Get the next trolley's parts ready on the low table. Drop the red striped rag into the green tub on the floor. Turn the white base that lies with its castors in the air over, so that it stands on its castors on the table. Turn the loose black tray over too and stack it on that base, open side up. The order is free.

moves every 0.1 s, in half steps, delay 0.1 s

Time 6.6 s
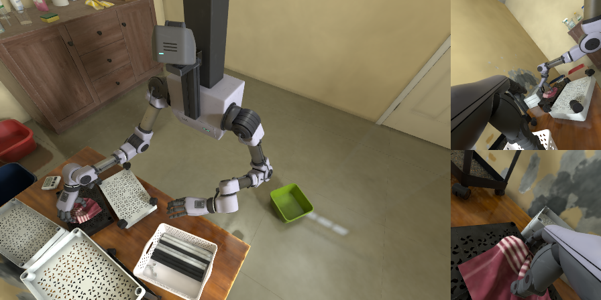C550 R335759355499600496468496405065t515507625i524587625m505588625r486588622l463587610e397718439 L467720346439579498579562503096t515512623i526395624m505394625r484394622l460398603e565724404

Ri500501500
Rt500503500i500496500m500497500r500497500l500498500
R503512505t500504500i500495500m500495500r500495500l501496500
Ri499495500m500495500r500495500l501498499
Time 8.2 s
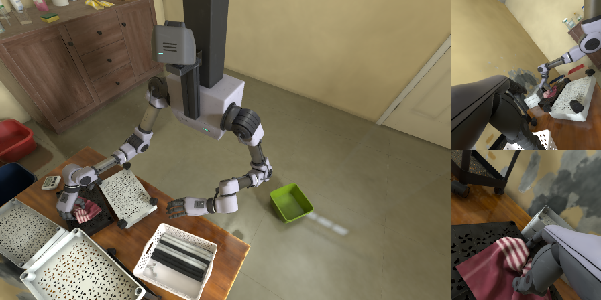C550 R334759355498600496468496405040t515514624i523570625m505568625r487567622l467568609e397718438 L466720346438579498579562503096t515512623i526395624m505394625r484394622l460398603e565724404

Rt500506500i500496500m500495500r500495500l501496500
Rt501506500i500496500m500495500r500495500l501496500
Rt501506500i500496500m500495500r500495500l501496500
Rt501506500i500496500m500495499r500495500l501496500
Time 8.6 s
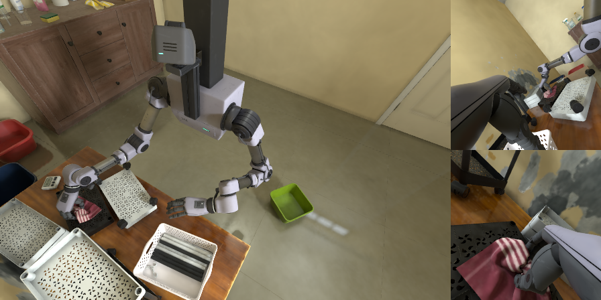C550 R334759355498600496468496405029t514519624i522565625m505562626r488560622l469563609e397718439 L466720346438579498579562503096t515512623i526395624m505394625r484394622l460398603e565724404

Rt500506500i500496500m500494499r500495500l501496500
Rt500505500i500496500m500495500r500494500l501496500
Rt500505500i500496500m500496500r501494500l501496500
Rt501505500i500496500m500495500r501494500l501496500
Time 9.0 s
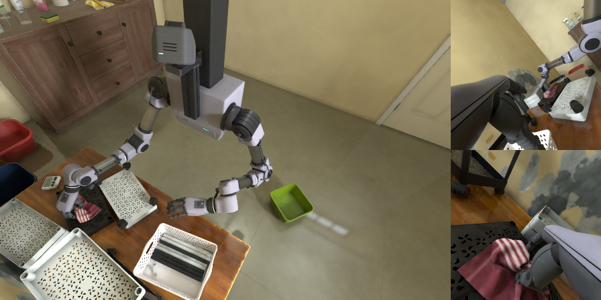C550 R334759355498600496468495405018t514524624i522560625m505556625r489554622l470558609e397718439 L466720346438579498579562503096t515512623i526395624m505394625r484394622l460398603e565724404

Rt501506500i500496500m500495500r501494500l501496500
Rt501506500i500496500m500495500l501496500
Rt500506500i500496500m500495500l501495500
Rt500506500i500496500m500495500l501495500
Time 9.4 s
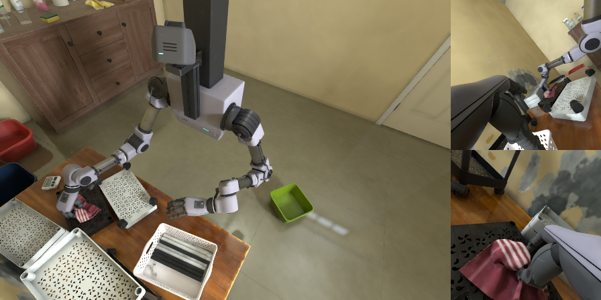C550 R334759355498600495468495405009t515529624i521555625m505551626r489547622l471553609e397718439 L466720346438579498579562503096t515512623i526395624m505394625r484394622l460398603e565724404

Rt500507500i500496500
Rt500503500i500495500
Ri500495499m500499499
Rt501507499i500497499m500497499
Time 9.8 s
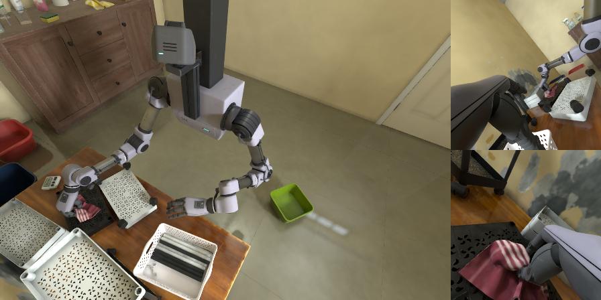C550 R334759354498600495468495405005t514530625i521552626m505549626r489547622l472549609e397718439 L466720346438579498579562503096t515512623i526395624m505394625r484394622l460398603e565724404

Rt502519495i499493497m500494497
Rt503530489i499487494m500491495
Rt505536484i499483492m500489494
R506512506
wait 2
R506512508i499482492
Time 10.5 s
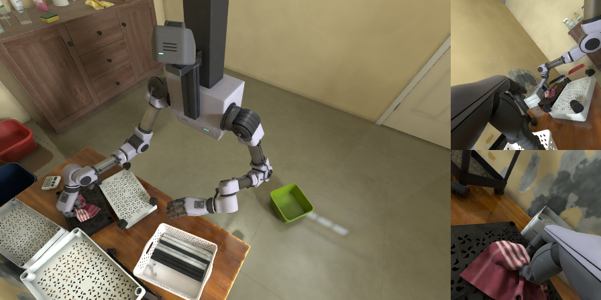C550 R334759355498600495468495405001t514534625i521551625m505549626r489547622l472549609e397718439 L466720346438579498579562503096t515512623i526395624m505394625r484394622l460398603e565724404

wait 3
Rt505534485
hold
R505512509
hold
hold
R506512508
hold
hold
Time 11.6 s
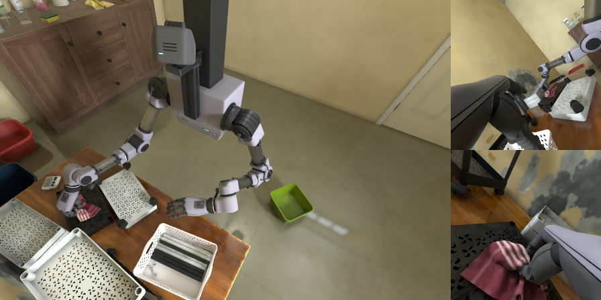C550 R334759355498600495468495405001t514534625i521552626m505549626r489547622l472549609e397718439 L466720346438579498579562503096t515512623i526395624m505394625r484394622l460398603e565724404

R505512509
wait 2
R506510508
R506504506
R506490506
R507472505
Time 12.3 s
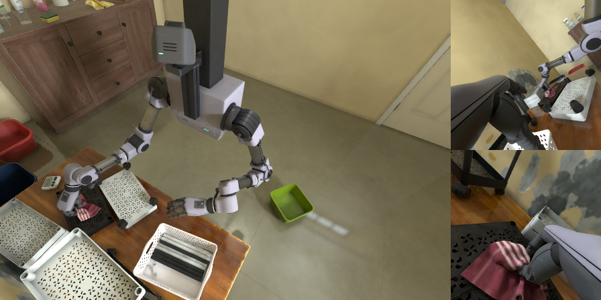C550 R335759356498600496468495405001t514534625i521552626m505549627r489547622l472549609e397718440 L466720346438579498579562503096t515512623i526395624m505394625r484394622l460398603e565724404

R509452504
R514434509
R522422516
R534420525
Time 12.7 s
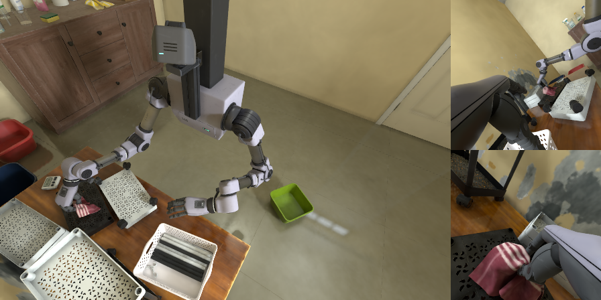C550 R338747357498600496468495405001t514534625i521552626m505550627r489547622l472549609e397719441 L467720346438579498579562503096t515512623i526395624m505394625r484394622l460398603e565724404

R548424536
R557432544504500498500
R569438554
R576444559
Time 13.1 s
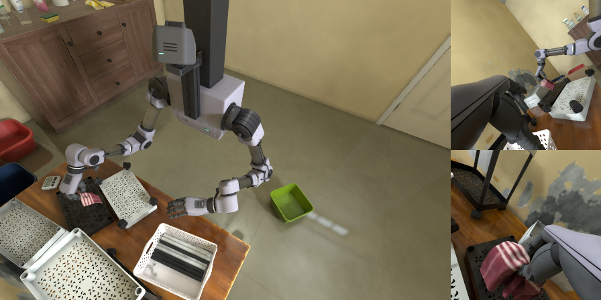C550 R348731365498600496468496405001t514534625i521552626m505550627r489547622l472549609e398721447 L467720346439579498579562503096t515512623i526395624m505394625r484394622l460398603e565724404

R583452563503500496500
R586454565504500495500
R579458560505498497500
R574462554505498497500
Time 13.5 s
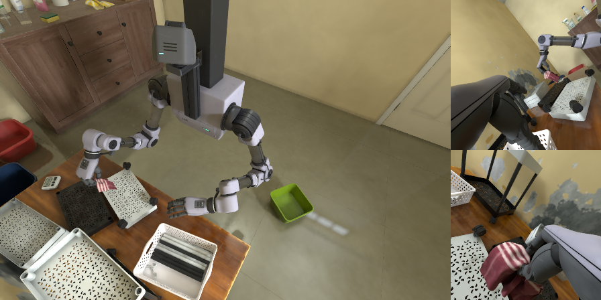C550 R365721379499600498467498405001t514534625i521552626m505549627r489547622l472548609e404725455 L467720346439579498579561503096t515512623i526395624m505394625r484394622l460398603e565724404

R555470541
R537480528
R522488516
R508496507
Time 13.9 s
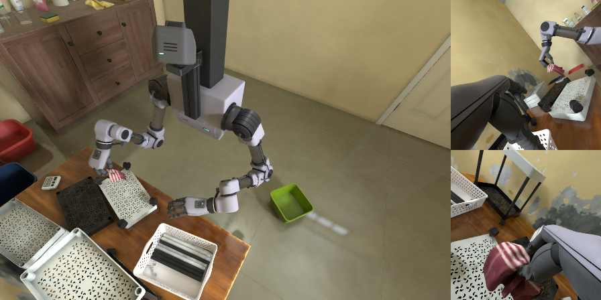C550 R376715387499600499468499405001t514534625i521552626m505549627r489547622l472548609e411727455 L467720346439579498579561503096t515512623i526395624m505394625r484394622l460398603e565724404

hold
R500500500502500499500
hold
hold
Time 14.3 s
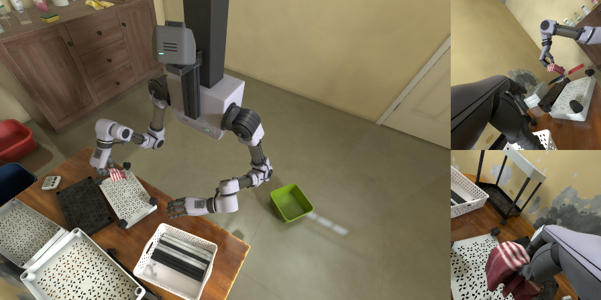C550 R377715388500600500468500405001t514534625i521552626m505549627r489547622l472548609e412727455 L466720346439579498579562503096t515512623i526395624m505394625r484394622l460398603e565724404

hold
hold
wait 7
B499501501
B497505505
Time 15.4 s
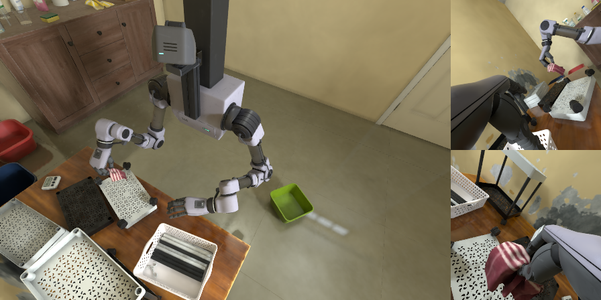C550 R377715387500600500468500405001t514534625i521552626m505549627r489547622l472548609e412727454 L467720346439579498579562503096t515512623i526395624m505394625r484394622l460398603e565724404

B494510512
B490516520
B486521527
B482527532
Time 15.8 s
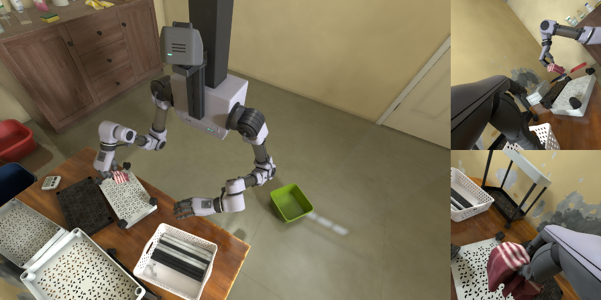C550 R384715383500600500472500404001t514534625i521552626m505549627r489547622l472548609e417727452 L476720346439579495578562506096t515512623i526395624m505394625r484394622l460398603e571724406

B479532538
B476537545
B472541551
B469545556
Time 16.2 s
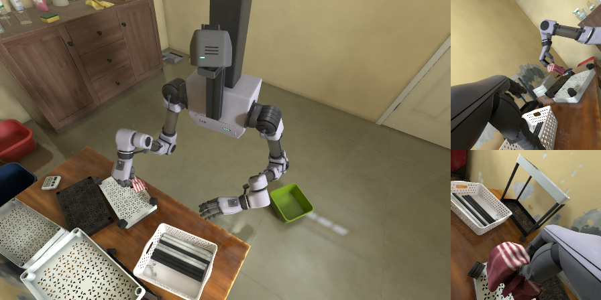C550 R410715372500600500484500401001t515534625i521552626m505549627r489547622l472548609e432727445 L505720346440579488577562516096t515512623i526395624m505394625r484394622l460398603e590724417

B467547559
B464550563
B462553567
B460556571
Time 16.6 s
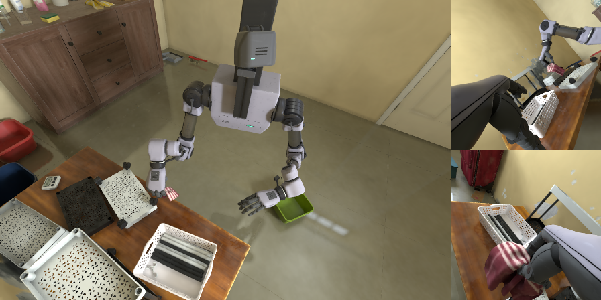C550 R450715362500600500502500400001t515535625i521552626m505549627r489547622l472548609e457727438 L548720354443579477573562529096t515512623i526395624m505394625r484394622l460398603e618724438

B459558573
B458560575
B457560575
B457560575
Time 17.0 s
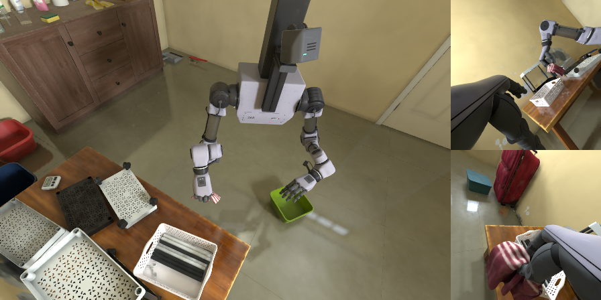C550 R500715360500600500524500403001t516535625i521552626m505549627r489547622l472548609e490727435 L598720374449579465565562545096t515512623i526395624m505394625r484394622l460398603e646724471

B457560575
B458558573
B458558573
B461555570
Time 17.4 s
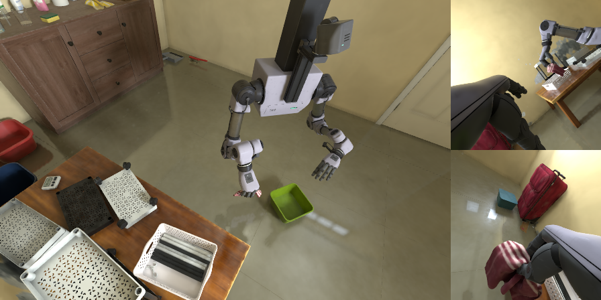C550 R549715370500600500545500411001t516535625i521553626m505549626r489547622l472548609e523727441 L642720404458579455554562558096t515512623i526395624m505394625r484394622l460398603e668724510

B462555569
B464551564
B467547559
B469545556
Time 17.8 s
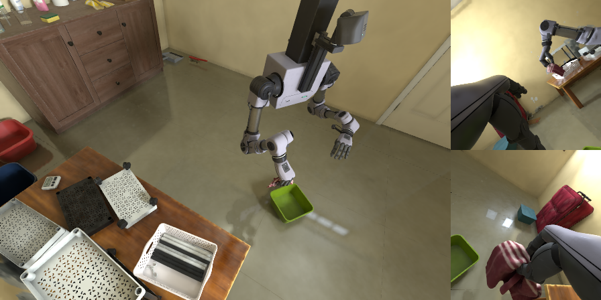C550 R591715387500600500562500421000t517535625i521553626m505549626r489547622l472548609e552727452 L675720440468579447541562567096t515512623i526395624m505394625r484394622l460398603e679724549

B472541550
Ri498480491 B475537545
B479532539
B482527534
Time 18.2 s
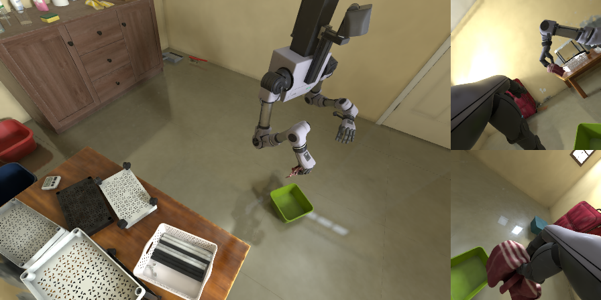C550 R619715405500600500573500431000t517536625i521553626m505549626r489547622l472548609e571727464 L694720470476579443531561573096t515512623i526395624m505394625r484394622l460398603e682724579

B486522527
B490516520
B493511513
B496506507
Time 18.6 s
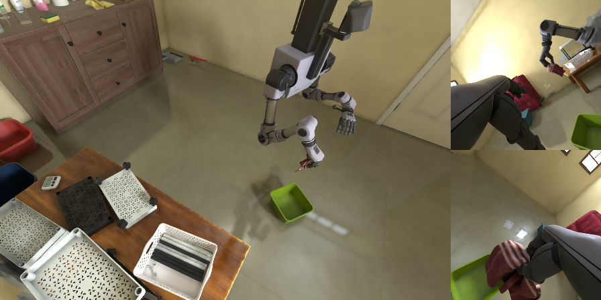C550 R631715416500600500578500437000t517536625i521553626m505549626r489547622l472548609e581727471 L702720486481579442525561575096t515512623i526395624m505394625r484394622l460398603e682724596

hold
hold
hold
hold
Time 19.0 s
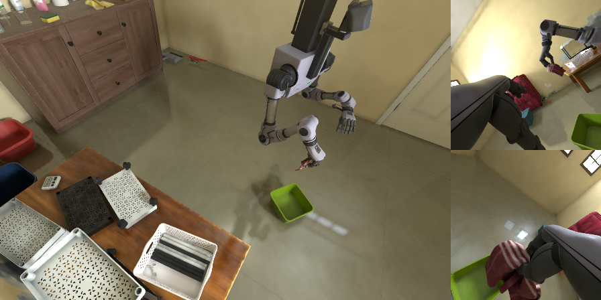C550 R632715416500600500578500437000t517536625i521553626m505549626r489547622l472548609e582727473 L702720486481579441524562575096t515512623i526395624m505394625r484394622l460398603e682724598

hold
hold
hold
hold
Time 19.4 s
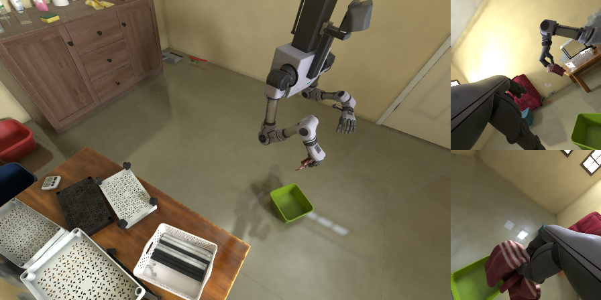C550 R633715416500600500578500437000t517536625i521553626m505549626r489547622l472548609e582727473 L702720487481579442525561575096t515512623i526395624m505394625r484394622l460398603e682724598

hold
hold
hold
hold
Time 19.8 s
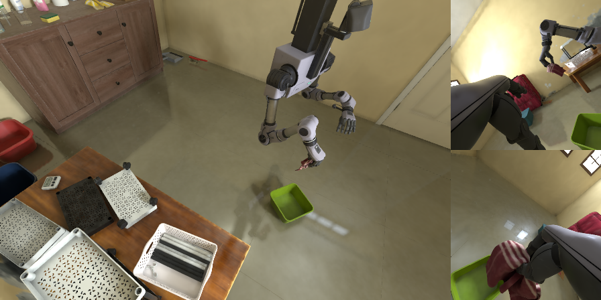C550 R632715416500600500578500437000t517536625i521553626m505549626r489547622l472548609e582727473 L702720486481579442525562575096t515512623i526395624m505394625r484394622l460398603e682724598

hold
hold
hold
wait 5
R503512501
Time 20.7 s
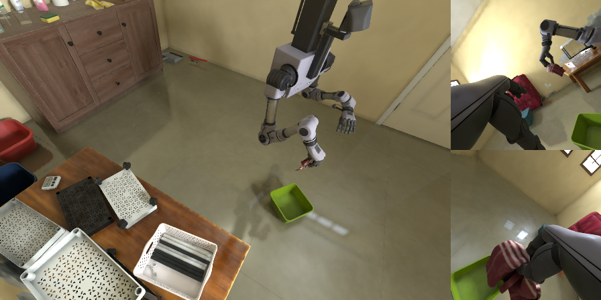C550 R632715416500600500578500437000t517536625i521553626m505549626r489547622l472548609e582727473 L702720486481579442525562575096t515512623i526395624m505394625r484394622l460398603e682724598

R507528501
R513548500
R519568501
R523586501
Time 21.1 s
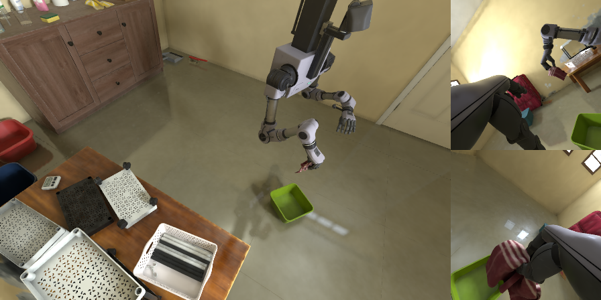C550 R635723416500600500578500437000t517536625i521553626m505549626r489547622l472548609e583729478 L702720486481579442524561575096t515512623i526395624m505394625r484394622l460398603e682724598

R525600500
R520606499
R513608500
R507606501
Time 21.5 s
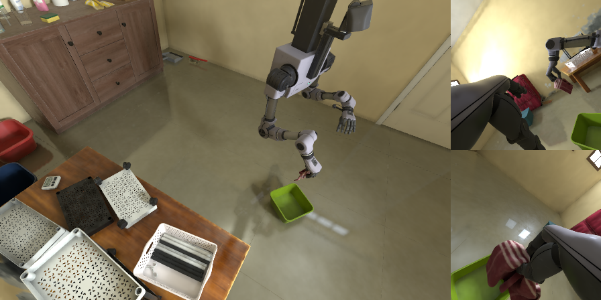C550 R639744416500600501578501437000t517536625i521553626m505549626r489547622l472548609e584730491 L702720487481579442525561575096t515512623i526395624m505394625r484394622l460398603e682724598

R504606500
R502606499
R500608500
R498596501
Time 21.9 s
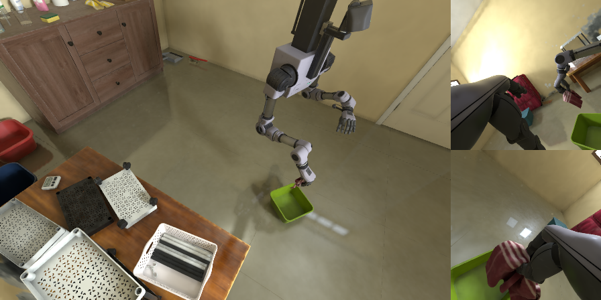C550 R640767416500600501578501437000t517536625i521553626m505549626r489547622l472548609e581731498 L702720487481579442525561575096t515512623i526395624m505394625r484394622l460398603e682724598

R498580501
R499560498
R499538498t502532486i498481492m500490495r500501500
R502516499t500515496i500496499m500505501r499514504l497513503
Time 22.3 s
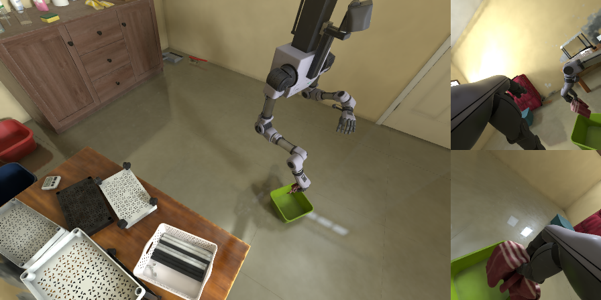C550 R640782416500600500578500437000t517536625i521553626m505549626r489547622l472548609e579731499 L702720487481579442525561575096t515512623i526395624m505394625r484394622l460398603e682724598

R500504500t498479503i503528503m500535503r497536505l493533502
Rt498458500i504543500m500551500r495554499l490547495
R500496500t499450497i504546496m500542498l493534493
Rt500469495i503526495m500520497
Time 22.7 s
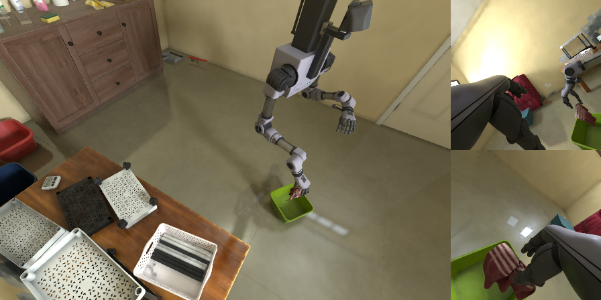C550 R640783416500600500578500437066t515508627i524588629m505590629r485592626l463589609e579731499 L702720487481579442525562575096t515512623i526395624m505394625r484394622l460398603e682724598

R500496500i501511497m500510497r499508498l498507497
Rt500497499m500506498l499505497
R500496500
R500490500499496498500
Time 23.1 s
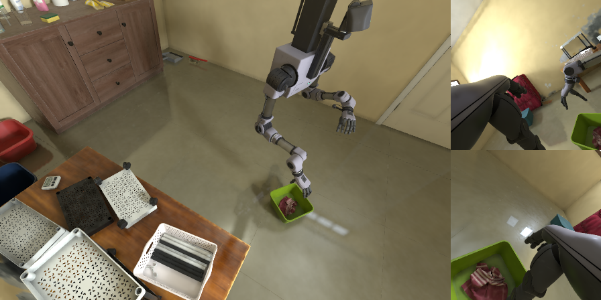C550 R640783416500600500578500437096t515487623i526606624m505606625r484606622l461599605e579731499 L702720486481579442525562575096t515512623i526395624m505394625r484394622l460398603e682724598

R500478500499492494500
R498460501498488492500
R496444500498484488500
R495430498498478483500
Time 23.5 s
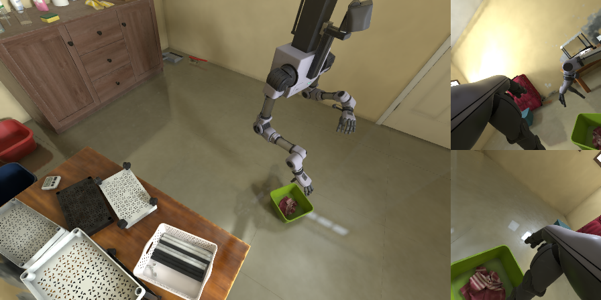C550 R640776416505600499582495443096t515487623i526606624m505606625r484606622l461599605e577731498 L702720487481579442525562575096t515512623i526395624m505394625r484394622l460398603e682724598

R495422498496474480500
R496422502496472480500
R499426507498472479500
R500432513498472479500
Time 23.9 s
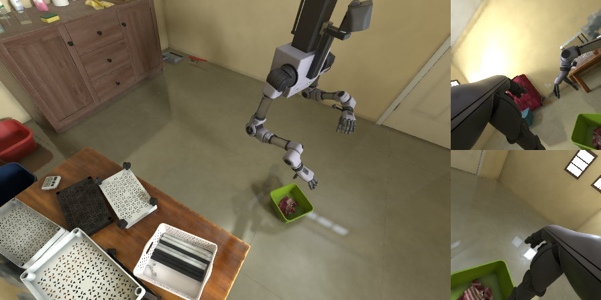C550 R640760416519598498590482460096t515487623i526606624m505606625r484606622l461599605e563729491 L702720486481579442524562575096t515512623i526395624m505394625r484394622l460398603e682724598

R499438516498474479500
R500444518499474480500
R500444518498472479500
R500446518498472479500
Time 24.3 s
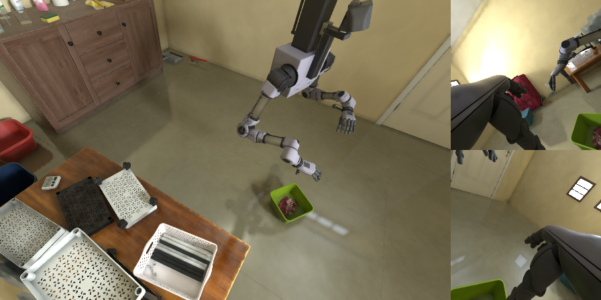C550 R641746420533594501592468479096t515487623i526606624m505606625r484606622l461599605e548723482 L702720487481579442524562575096t515512623i526395624m505394625r484394622l460398603e682724598

R500446518496472480500
R503444519496472480500
R503444519498472479500
R502446517498474479500
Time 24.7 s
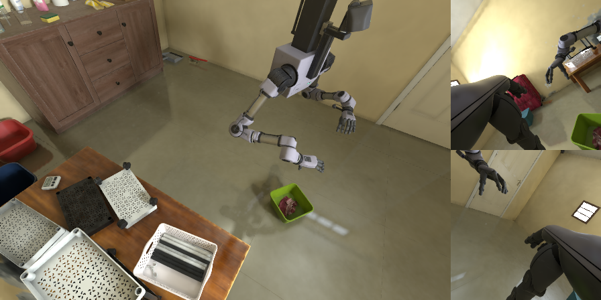C550 R641734425546589506589454499096t515487623i526606624m505606625r484606622l461599605e535713470 L702720486481579441524562575096t515512623i526395624m505394625r484394622l460398603e682724598

R501448515498474479500
R501454515497476481500
R502458512498480483500
R503470510501484488500
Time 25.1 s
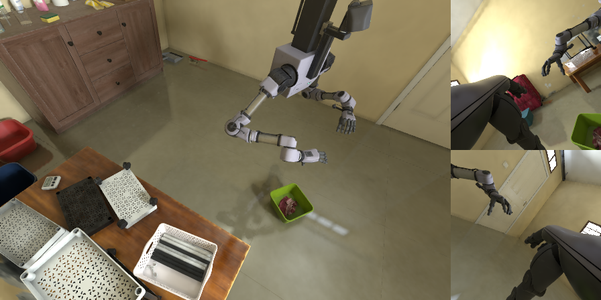C550 R642724428556582513580442516096t515487623i526606624m505606625r484606622l461599605e527700459 L702720486481579441524562575096t515512623i526395624m505394625r484394622l460398603e682724598

R501482506501490493500
R502490504
hold
R500500500
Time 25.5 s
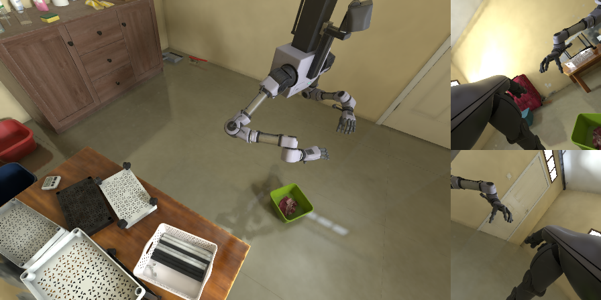C550 R642720430559579516576439521096t515487623i526606624m505606625r484606622l461599605e526696454 L702720486481579442524562575096t515512623i526395624m505394625r484394622l460398603e682724598

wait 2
B502498497
B505494491
B509489483
B512484476
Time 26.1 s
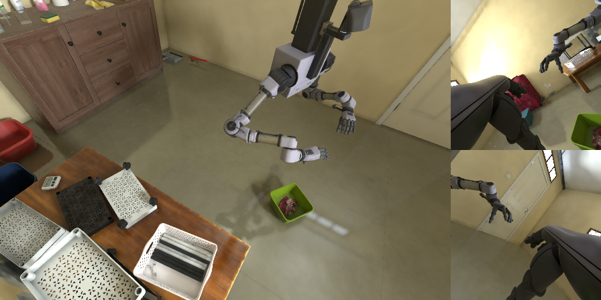C550 R641720429559579516576438520096t515487623i526606624m505606625r484606622l461599605e525696454 L701720485480579442525561575096t515512623i526395624m505394625r484394622l460398603e682724596

B516480470
B519476464
B522471457
B524467451
